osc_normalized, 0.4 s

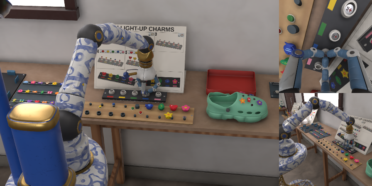R 565 -201 17, 0 1 -100, 99 -10 -1, 10, tips 0 -13 132, 11 6 132, -12 6 132. Base. Camera -1129 -495 1236, 80 15 -58, 16 -99 -4

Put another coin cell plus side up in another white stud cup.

[-0.015, -0.019, 0.087, 0.000, 0.000, 0.014, 0.66, 0.000, -0.048, 0.000, 0.047, 0.023, 0.000, -0.041, 0.023, -0.001, 0.000, 0.000, 0.000]
